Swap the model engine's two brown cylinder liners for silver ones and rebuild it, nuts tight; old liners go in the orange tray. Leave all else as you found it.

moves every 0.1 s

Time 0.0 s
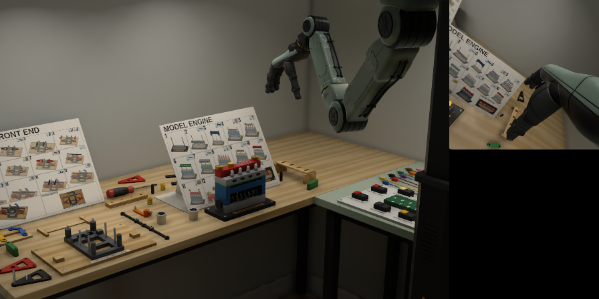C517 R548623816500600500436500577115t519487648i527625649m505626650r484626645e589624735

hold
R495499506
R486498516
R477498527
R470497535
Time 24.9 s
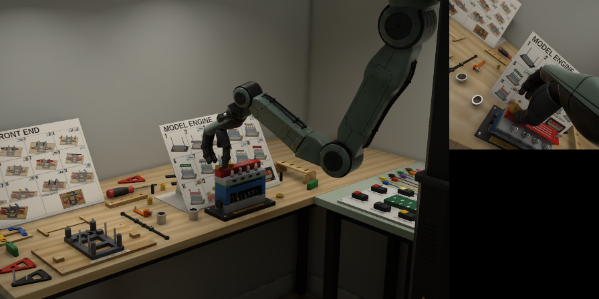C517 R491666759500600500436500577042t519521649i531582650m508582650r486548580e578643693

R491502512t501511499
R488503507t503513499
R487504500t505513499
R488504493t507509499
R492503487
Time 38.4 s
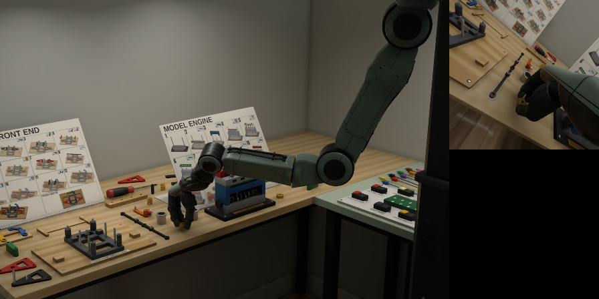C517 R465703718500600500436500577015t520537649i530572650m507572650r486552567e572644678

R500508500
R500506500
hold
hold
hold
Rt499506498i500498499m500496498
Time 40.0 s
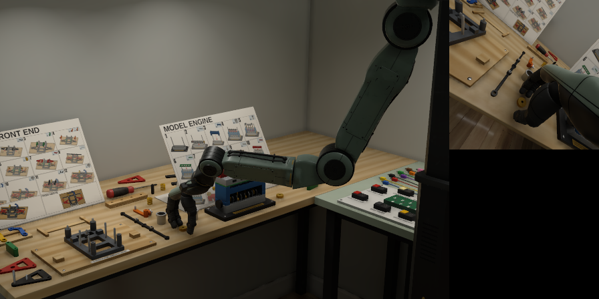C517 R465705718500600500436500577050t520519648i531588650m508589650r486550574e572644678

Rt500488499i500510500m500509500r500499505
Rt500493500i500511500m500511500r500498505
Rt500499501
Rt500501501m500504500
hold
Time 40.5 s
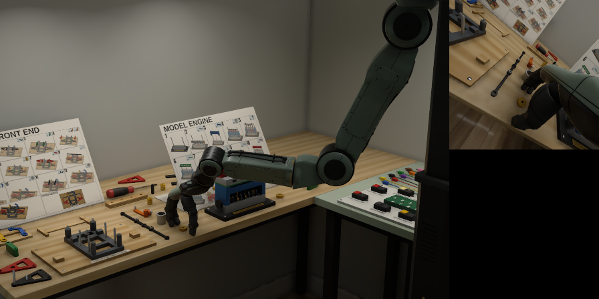C517 R465705718500600500436500577070t519511649i531600650m508601650r486548580e572644678

R500495500
R500486500
R503479503
R509475508
R515470513
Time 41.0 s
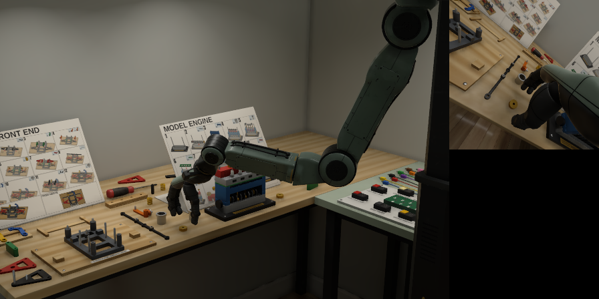C517 R468695721500600500436499577070t519511649i531600650m508601650r486548580e574644678

R521464519
R524460522
R525460524
R525461525
R525461526
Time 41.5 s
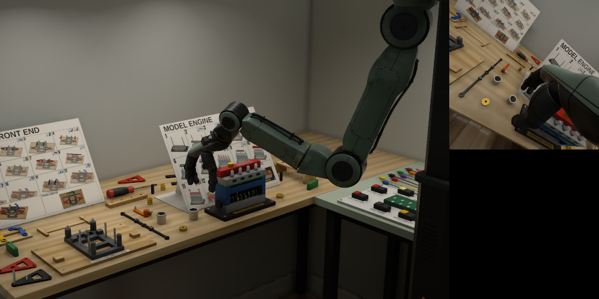C517 R480676732499600500436499577070t519511649i531601650m508601650r486548580e579646681

R525462527
R526463529501500500500
R529471532
R533482536
R535494537
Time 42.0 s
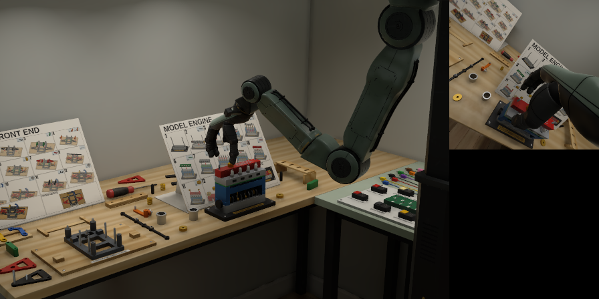C517 R496659748499600501436498577070t519511649i531601650m508601650r486548580e582646687

R534505536
R529511530
R522513521
R513518512
R505526504
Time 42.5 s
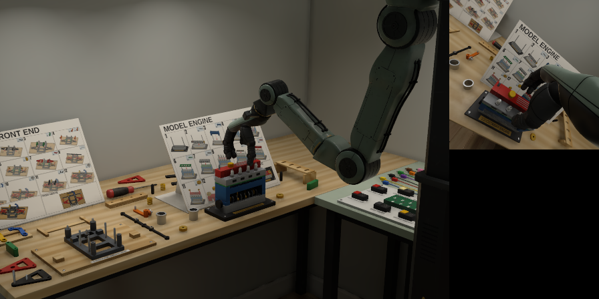C517 R510665762499600501436499577070t519511649i531601650m508601650r486548580e589647689

R501529500
R500525500
R500519500
R500514499
R500508499
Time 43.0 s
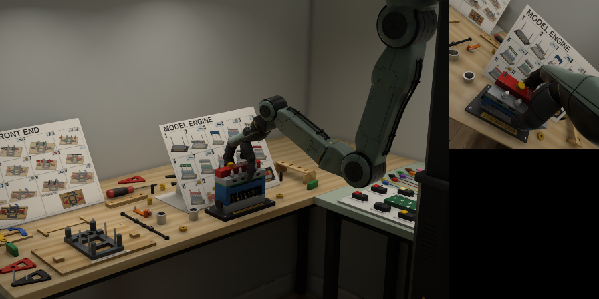C517 R510677762499600501436499577070t519511649i531601650m508601650r486548580e592648686

R500503500
hold
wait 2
R500500500t500504500i500497500m500497500
Rt500507500i500493500m500493500
Rt500510500i500490500m500490500
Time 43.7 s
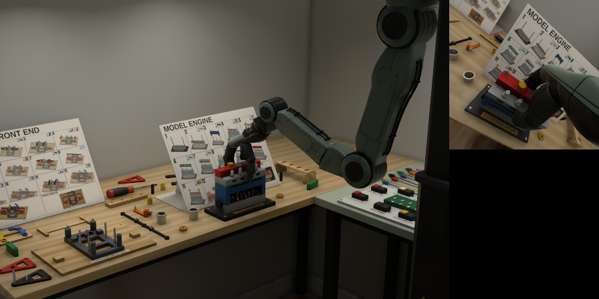C517 R510678762499600501436499577060t520516649i531596650m508596650r486548580e593649685

Rt500511500i500489500m500489500
Rt500505499i500498499m500498499r500501499
Rt501512498i499496499m500496498r500500497
Rt502522496i499491498m500492497r500500496
Rt502523495i499489498m500490497
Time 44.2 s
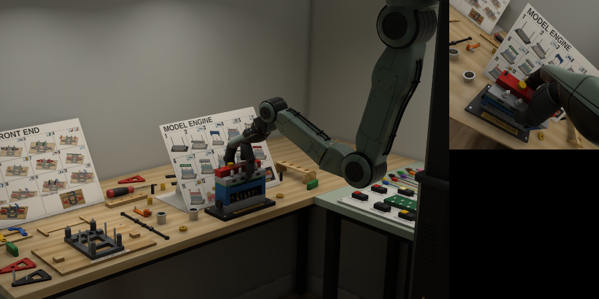C517 R510678762499600501436499577051t520522648i531592650m508592649r486548576e593649685

Rt502524495i499486498m500487497r500500496
Rt501524495m499486497
Rr500500497
Rr500501497
hold
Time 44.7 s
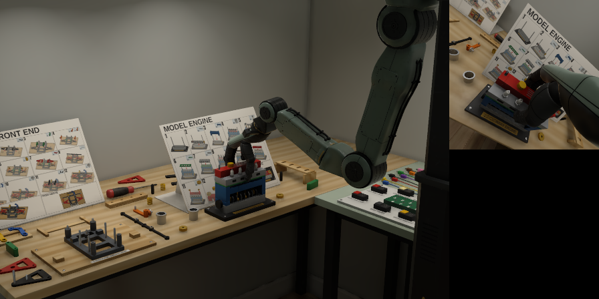C517 R510678763499600501436499577050t520522648i530591650m508591649r486549572e593649685

R500495500m500487497r500501497
R500487500
R500481500r500501497
R500479500
R500479500
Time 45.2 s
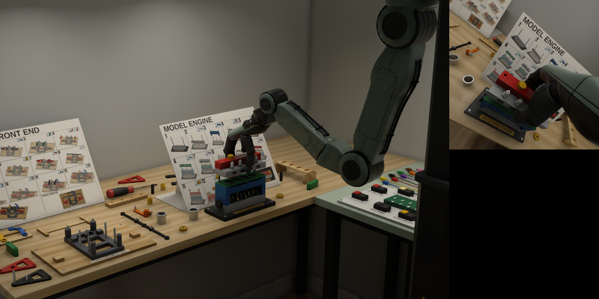C517 R510671763499600501436498577050t520522648i531591650m508591650r486550568e591648687

R500479500r500502499
R500480500
R500480500
R502482501500500500500
R504484503500501500500
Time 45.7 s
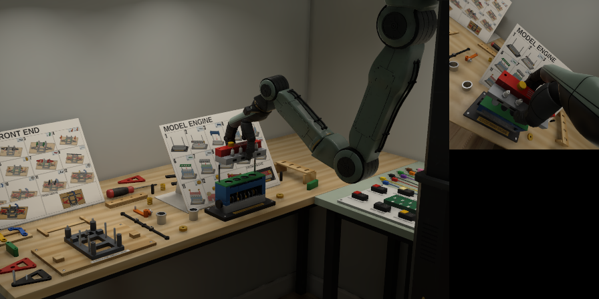C517 R510660763499600501436498577050t520522648i531591650m508591650r486552567e588647690

R512487510500502500500
R523491521500504500500
R532494530500506500500
R538495535500507500500
R541497536500507500500
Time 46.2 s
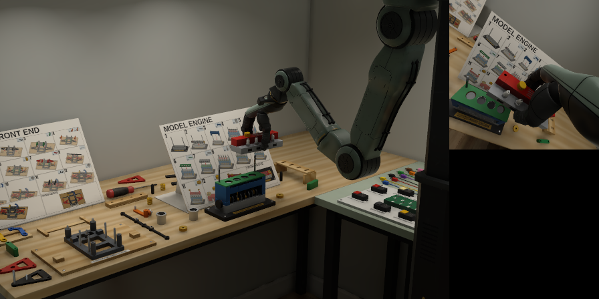C517 R524657775499600501443498582050t520522648i531591650m508591650r486552567e590646695

R541498536500506499500
R540500537500506499500
R540501537500507500500
R541503537501507500500
R540503537501506499500
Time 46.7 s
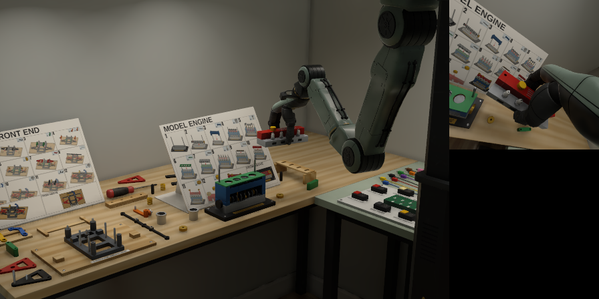C517 R546658795499600501453499589050t520522648i531591650m508591650r486552567e595645703

R540505537501506499500
R540507536501506500500
R540507536501505500500
R539508536501505499500
R539510537501505499500
